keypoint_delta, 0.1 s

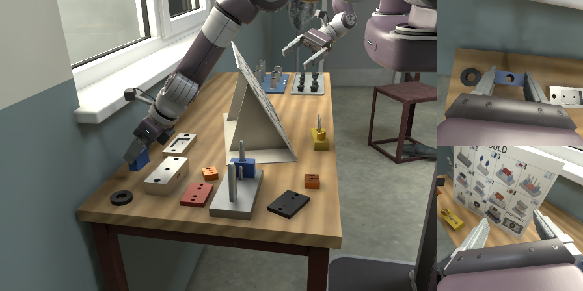R 248 271 1280, -81 44 -40, -55 -30 78, 94. L -228 393 854, -60 77 22, 34 -1 94, 58. Base. Camera 471, -2 41 91, 100 6 0

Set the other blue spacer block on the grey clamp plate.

R500500500 L514475489497501490504501509 B500500500
